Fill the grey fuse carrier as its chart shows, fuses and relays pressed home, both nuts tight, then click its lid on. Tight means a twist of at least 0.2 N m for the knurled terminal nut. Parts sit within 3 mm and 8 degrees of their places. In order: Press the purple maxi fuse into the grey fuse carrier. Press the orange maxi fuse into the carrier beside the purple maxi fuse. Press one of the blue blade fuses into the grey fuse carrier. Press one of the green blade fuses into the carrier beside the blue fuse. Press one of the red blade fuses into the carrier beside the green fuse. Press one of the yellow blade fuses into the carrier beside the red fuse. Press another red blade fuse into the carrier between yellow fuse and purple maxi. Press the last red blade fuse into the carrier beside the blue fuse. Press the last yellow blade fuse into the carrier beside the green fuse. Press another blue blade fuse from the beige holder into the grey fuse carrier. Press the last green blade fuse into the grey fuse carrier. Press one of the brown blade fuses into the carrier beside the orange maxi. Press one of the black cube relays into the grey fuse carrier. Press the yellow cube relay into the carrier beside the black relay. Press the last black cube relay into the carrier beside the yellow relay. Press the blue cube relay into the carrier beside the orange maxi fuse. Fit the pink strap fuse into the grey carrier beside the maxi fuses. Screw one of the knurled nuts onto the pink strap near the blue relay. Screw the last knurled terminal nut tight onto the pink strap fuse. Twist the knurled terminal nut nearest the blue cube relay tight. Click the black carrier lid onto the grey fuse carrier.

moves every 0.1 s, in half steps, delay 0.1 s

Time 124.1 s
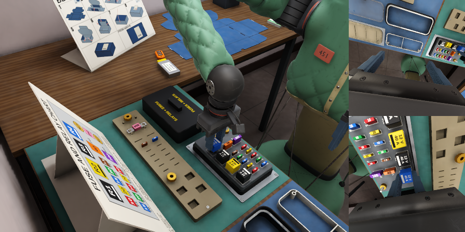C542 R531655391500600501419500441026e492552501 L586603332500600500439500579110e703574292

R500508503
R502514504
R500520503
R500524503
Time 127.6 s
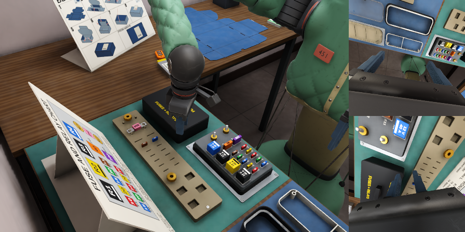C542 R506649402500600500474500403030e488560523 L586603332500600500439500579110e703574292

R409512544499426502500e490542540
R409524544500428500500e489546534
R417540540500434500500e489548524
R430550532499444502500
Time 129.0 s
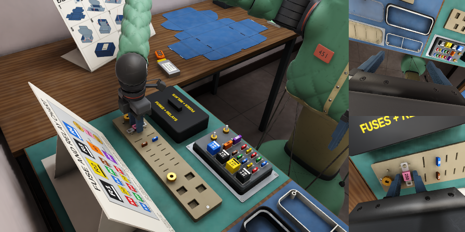C542 R474664417500600500559500419030e484577539 L586603332500600500439500579110e703574292

hold
hold
R502496501500500500482
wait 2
R502498501
hold
R502498501500500500493
R504484501
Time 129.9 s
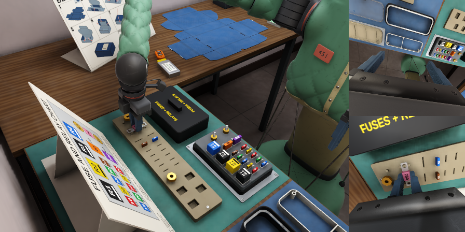C542 R474664416500600500559500419018e484577539 L586603332500600500439500579110e703574292

R514460498
R542442494e504474491
R580434488e506464482
R607448486e505468474
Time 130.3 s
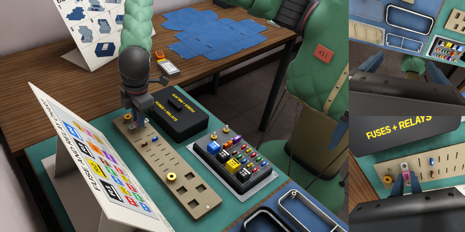C542 R478657416500600500559500419018e485574539 L586603332500600500439500579110e703574292

R616470483e501478466
R616490483e499486459
R619498483e499486452
R617498486e500486447
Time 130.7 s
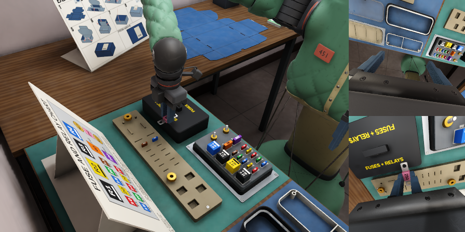C542 R501650412500600500559500419018e486567534 L586603332500600500439500579110e703574292

R615496484e500486444
R609498485e502486438
R595502487
R576504490
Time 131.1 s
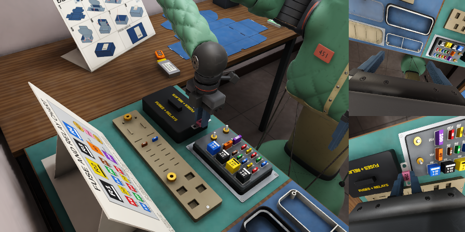C542 R526650408500600500559500419018e487562524 L586603332500600500439500579110e703574292

R553506493
R528506499
R512506501
R503504502
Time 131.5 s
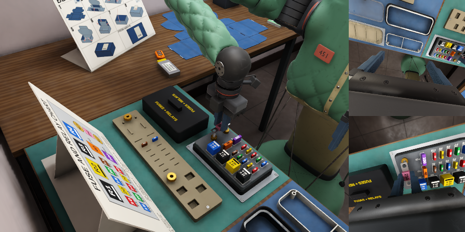C542 R538652406500600500559500419018e487561516 L586603332500600500439500579110e703574292

hold
hold
R500498503
hold
hold
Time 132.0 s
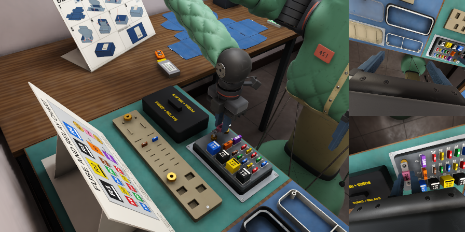C542 R538653406500600500559500419018e487562516 L586603332500600500439500579110e703574292

hold
hold
R499498504
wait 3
R502500501
R500502500
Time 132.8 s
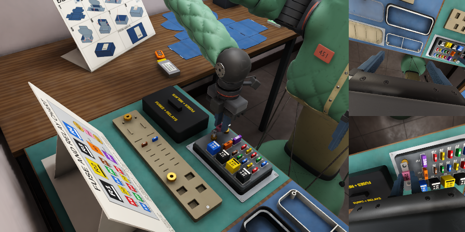C542 R538653406500600500559500419018e487562516 L586603332500600500439500579110e703574292

R499508502
R500510503
R500514503
R500516503e498510486
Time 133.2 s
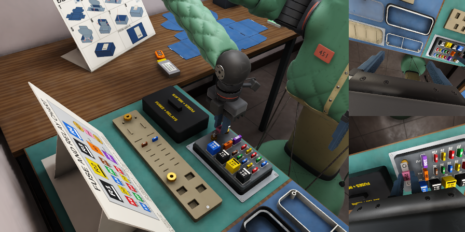C542 R538655406500600500559500419018e487563516 L586603332500600500439500579110e703574292

R500512503
R500506503
R500502503
hold
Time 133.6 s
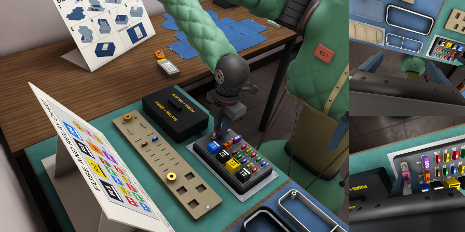C542 R538658406500600500559500419018e486564515 L586603332500600500439500579110e703574292

R500498503
hold
R500498503499500502516
hold
R500498503500500500500
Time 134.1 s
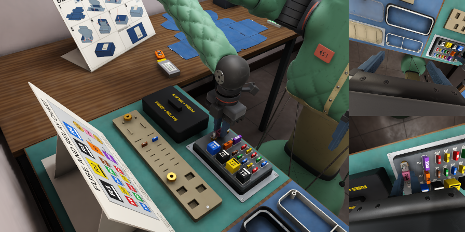C542 R538658406500600500559500419026e486564515 L586603332500600500439500579110e703574292

hold
hold
hold
R497494498500498500500
R475478476500488500500
